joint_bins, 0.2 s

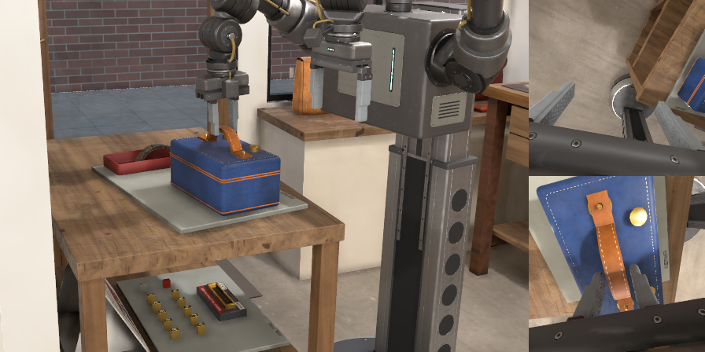R joints 120 8 -113 98 -68 30 -88, 499 -71 172, -5 0 -100, -100 6 5, 35. L joints 143 32 -131 100 -75 41 148, 505 311 291, 0 0 -100, 0 -100 0, 110. Torso joints 706. Base. Camera 1415 1323 586, -57 -77 -30, -81 59 2

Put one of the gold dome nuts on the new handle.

129 128 128 128 128 128 126 82 128 128 128 128 128 128 128 255 128 128 128 128
